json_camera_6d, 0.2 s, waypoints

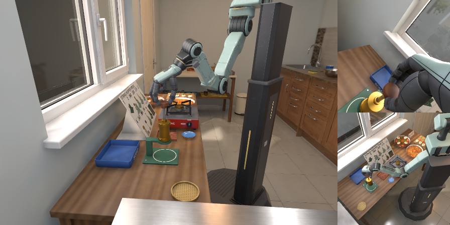R -21 -52 908, -3 94 34, -98 5 -21, 35, tips 20 30 148, 31 83 150, 8 84 150, -14 52 67. Base. Camera 561, -1 -94 -35
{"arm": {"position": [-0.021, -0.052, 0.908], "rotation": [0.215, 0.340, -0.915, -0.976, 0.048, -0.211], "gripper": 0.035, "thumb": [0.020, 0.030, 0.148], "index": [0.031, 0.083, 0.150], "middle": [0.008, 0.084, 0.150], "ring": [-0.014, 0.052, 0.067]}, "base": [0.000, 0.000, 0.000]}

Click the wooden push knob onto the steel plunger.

{"arm": {"position": [-0.020, -0.047, 0.910], "rotation": [0.215, 0.340, -0.915, -0.976, 0.048, -0.212], "gripper": 0.020, "thumb": [0.022, 0.057, 0.140], "index": [0.029, 0.069, 0.146], "middle": [0.008, 0.070, 0.145], "ring": [-0.014, 0.052, 0.067]}, "base": [0.000, 0.000, 0.000]}
